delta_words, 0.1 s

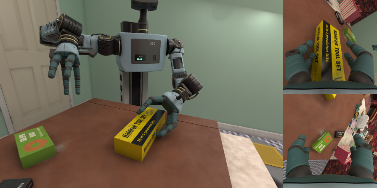R -226 105 407, 15 79 -59, 20 -61 -77, 112, tips 19 -66 131, 19 66 131, -19 66 131, -19 -66 131. L 37 222 392, -71 44 -55, -66 -67 34, 81, tips 19 48 131, 19 -49 131, -19 -49 131, -19 49 131. Camera 282, 1 31 95, 100 -2 0

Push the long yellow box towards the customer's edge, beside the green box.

R close 1i500500500m500500500r500500500 L left 33 away 12 tipaway 1 cw 2 tipright 1 open 1t500500500i500500500m500501500r500500500
